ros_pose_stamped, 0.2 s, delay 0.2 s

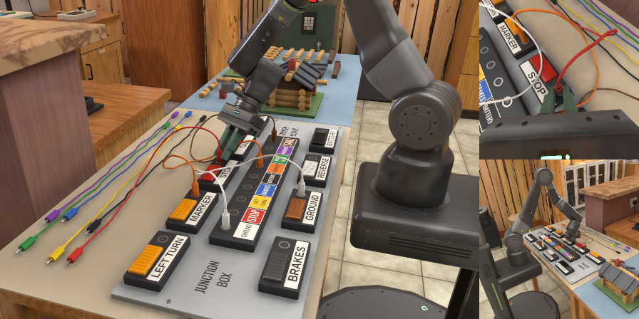R 502 -21 54, 32 56 -77, 87 -50 0, 13. Base. Camera 181 868 532, 26 -85 -46, -95 -30 0
pose: {position: {x: 0.5019, y: -0.0211, z: 0.0536}, orientation: {x: -0.813, y: -0.471, z: -0.296, w: 0.170}}
gripper: {position: 0.0134}
base: {forward: 0.0000, left: 0.0000, turn_left: 0.000}

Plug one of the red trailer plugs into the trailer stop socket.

pose: {position: {x: 0.5016, y: -0.0210, z: 0.0547}, orientation: {x: -0.813, y: -0.470, z: -0.296, w: 0.174}}
gripper: {position: 0.0284}
base: {forward: -0.0002, left: 0.0000, turn_left: 0.000}
